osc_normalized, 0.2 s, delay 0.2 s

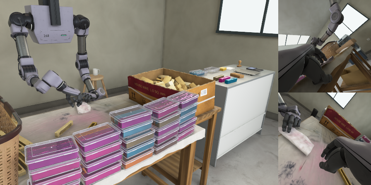R 507 -69 86, 1 8 -100, 17 98 8, 14, tips 15 32 124, 22 61 125, 5 61 125, -11 40 66, -27 37 60. L 309 54 -10, 37 -73 -57, -26 51 -82, 48, tips 15 -15 125, 23 -78 125, 5 -78 125, -11 -40 66, -27 -38 59. Base. Camera 1687 -550 589, -73 61 -32, 63 77 2

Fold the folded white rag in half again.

[0.000, 0.000, 0.000, 0.000, 0.000, 0.000, 0.70, 0.000, 0.000, 0.000, 0.000, 0.000, 0.000, 0.000, 0.000, 0.000, 0.000, 0.000, 0.000, 0.000, 0.000, 0.000, -0.003, 0.003, 0.011, 0.000, 0.000, 0.000, 0.21, 0.000, -0.019, 0.000, 0.000, 0.029, 0.000, 0.000, 0.030, 0.000, 0.000, 0.000, 0.000, 0.000, 0.000, 0.000, 0.000, 0.000, 0.000]
